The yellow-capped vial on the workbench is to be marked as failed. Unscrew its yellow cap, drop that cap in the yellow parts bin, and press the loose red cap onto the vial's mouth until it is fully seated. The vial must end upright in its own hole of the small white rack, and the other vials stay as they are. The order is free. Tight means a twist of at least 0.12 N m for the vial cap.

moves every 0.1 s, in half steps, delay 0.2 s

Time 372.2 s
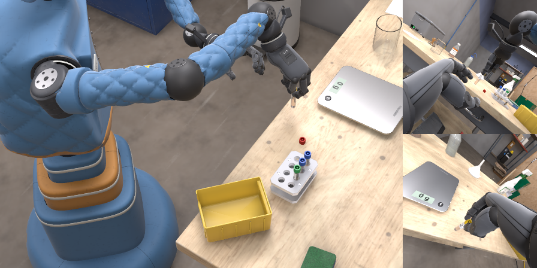C551 R540825545500600500567500426007t516534623i524557624m506557623r486543556e472767503 L507837575522514403405526482052t517487624i527419625m506419625r484412621e436822681

hold
hold
hold
L499498498
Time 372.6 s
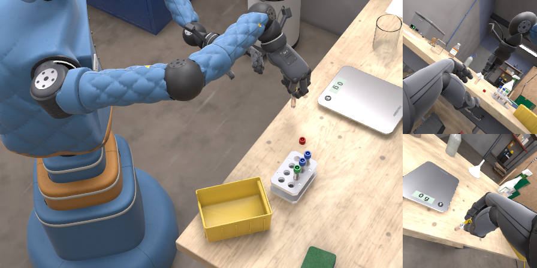C551 R540825545500600500567500426007t516534623i524557624m506557623r486543556e472767503 L507837575522514403405526482052t517487624i527419625m506419625r484412621e436822681

hold
L499498498
hold
hold
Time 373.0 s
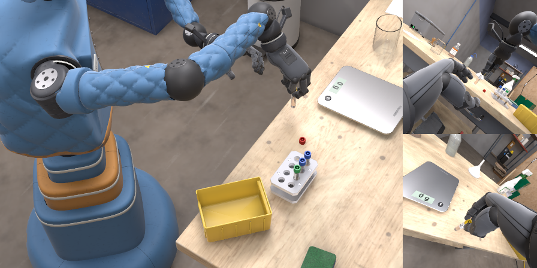C551 R540825545500600500567500426007t516534623i524557624m506557623r486543556e472767503 L507838575522514403405526482052t517487624i527419625m506419625r484412621e436822680

Lt502499500
Lt525486500i500500496m500499497r500501498
Lt548463489i500502489m500498492r500507490
Lt549442471i500502483m500497488r500508486
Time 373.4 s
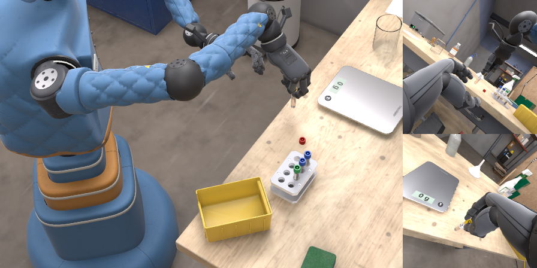C551 R540825545500600500567500426007t516534623i524557624m506557623r486543556e472767503 L507838575522514403405526482051t519487624i527419625m506419625r484412621e437822680

Lt520431457i501498486m500497493r500506489
Lt501453467i500497494m500496496r500501495
Lt492477484i500497497m500499497r500500498
Lt495493495
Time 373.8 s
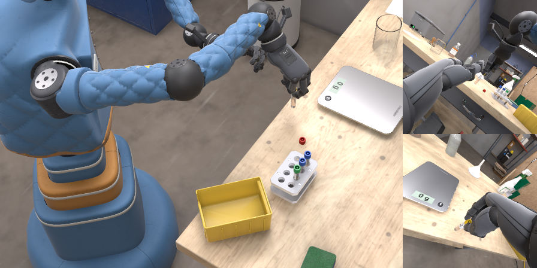C551 R540825545500600500567500426007t516534623i524557624m506557623r486543556e472767503 L507838575522514403405526482000t572412584i527420607m506415613r484421607e437822680

hold
L497498499501500497500
L497500499508500489500
L498502501516500480500
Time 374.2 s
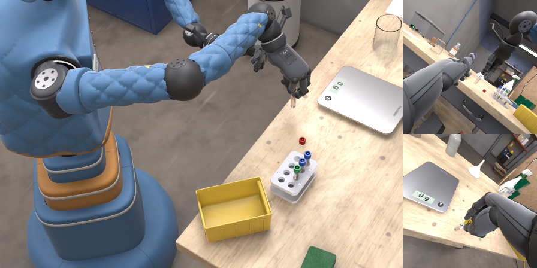C551 R540825545500600500567500426007t516534623i524557624m506557623r486543556e472767503 L507838575522514403405527483000t567405579i527419605m506415610r484421606e436822680

L501506502527500470500e509490495
R496496502 L503510501536500458500
R494494506 L504510500543500449500
R490492510 L505510502546500446500
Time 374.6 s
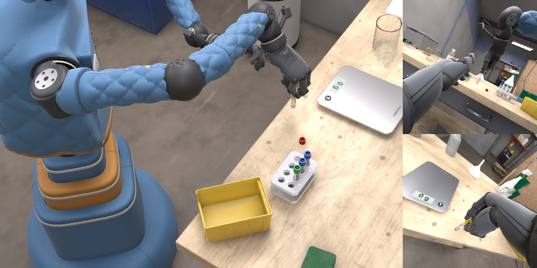C551 R540825545500600500567500426007t516534623i524557624m506557623r486543556e472767503 L508840575525524406412546488000t567405579i527419605m506415610r484421606e437821680

R487490514 L507508501546500443500e514480492
R486490517 L508506502546500443500e516478491
R484490518 L509504500546500443500
R484490518 L509502500548500442500
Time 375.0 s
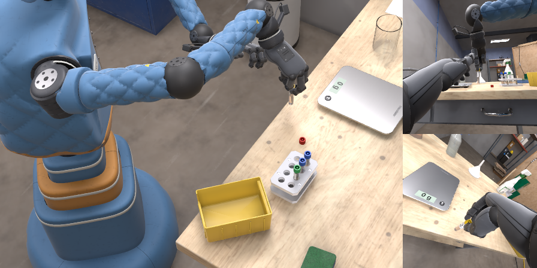C551 R538824548500600500567500426007t516534623i524557624m506557623r486543556e472766504 L511843576542543420443581514000t567405579i527419605m506415610r484421606e440817679

R486490517 L509498500549500444500e513476491
R486490517 L508496498547500445500e515474490
R486490517 L509494495546500443500e515478490
R485492515 L508492493546500443500e512482489
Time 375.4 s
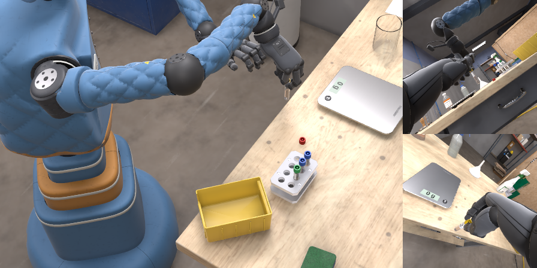C551 R535822552500600500567500426007t516534623i524557624m506557623r486543556e472765506 L514844576562546436481587545000t567405579i527419605m506415610r484421606e443813677

R486490517 L507488492546500443500e510482490
R486488517 L504486491546498443500e510482490
R486492517 L503486489549498444500
R486492517 L503482485549500444500
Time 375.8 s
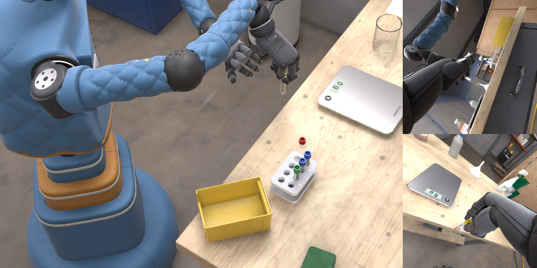C551 R533821555500600500567500426007t516534623i524557624m506557623r486543556e472765507 L517842575578537450512570570000t567405579i527419605m506415610r484421606e444810676

R485490515 L501480481546500446500
R487490514 L497482479542500448500e507494487
R489492513 L494484476539500454500e508496485
R491494509 L493482474534500459500e509496484
